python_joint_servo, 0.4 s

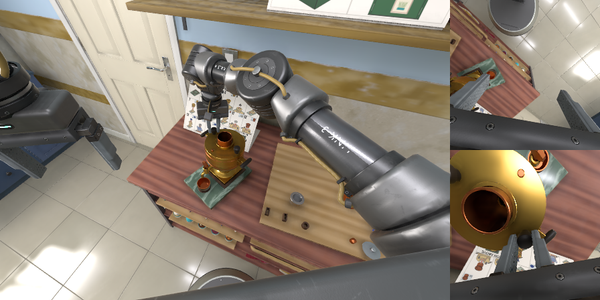R joints 96 -15 -128 32 -72 36 140, 656 -37 1042, 0 0 -100, -1 100 0, 23. L joints 143 36 -95 138 -72 47 -162, 324 208 1302, 0 0 -100, 0 100 0, 110. Torso joints 848. Camera 126 -10 1539, 64 -9 -77, -13 -99 0
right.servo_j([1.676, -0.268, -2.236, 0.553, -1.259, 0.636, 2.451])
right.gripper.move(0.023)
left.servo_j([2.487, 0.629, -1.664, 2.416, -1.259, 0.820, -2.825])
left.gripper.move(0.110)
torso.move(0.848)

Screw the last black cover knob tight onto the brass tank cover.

right.servo_j([1.666, -0.294, -2.272, 0.493, -1.275, 0.684, 2.778])
right.gripper.move(0.035)
left.servo_j([2.493, 0.629, -1.664, 2.408, -1.264, 0.828, -2.834])
torso.move(0.845)
